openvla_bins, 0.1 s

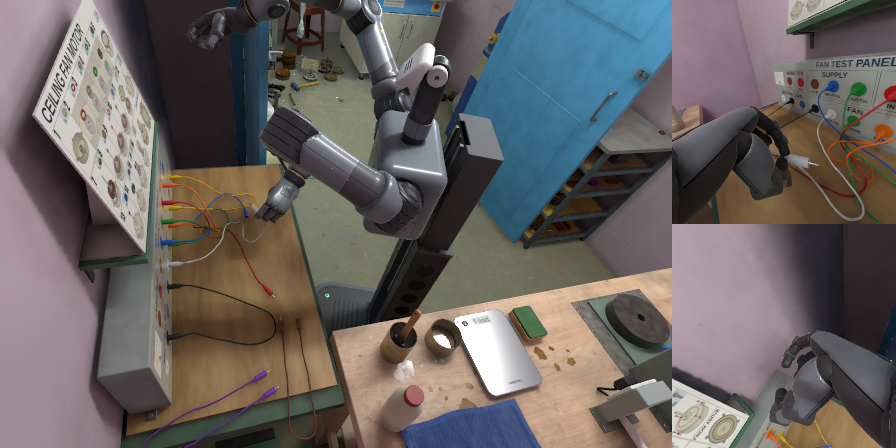R -348 -446 926, -64 77 -5, -63 -48 61, 18, tips 17 23 107, 26 70 109, 6 44 75, -13 40 66. L -223 -21 1075, -65 60 47, 5 -59 81, 0, tips 15 -35 107, 24 -49 109, 6 -45 63, -14 -42 57. Base. Camera 951, 16 -66 -74

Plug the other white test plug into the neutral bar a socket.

128 128 128 128 128 128 48 128 128 128 128 128 128 128 128 128 128 128 128 128 141 115 132 120 120 0 128 128 128 128 128 128 128 128 128 128 128 128 128 128 128
